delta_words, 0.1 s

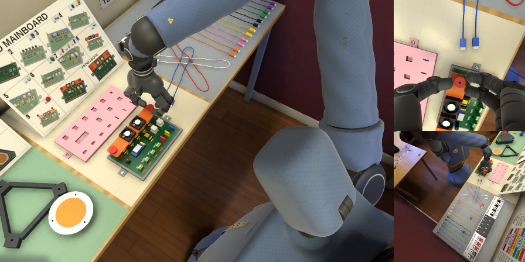R -135 811 581, 0 100 -1, 94 -1 -33, 23, tips 0 -24 158, 15 22 160, -15 21 160. Base. Camera 1618, 2 85 52, 100 -3 0

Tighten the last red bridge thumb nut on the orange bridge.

R left 1 up 1 near 1 ccw 25 open 1t500500500i500500500m500500500 B500500500
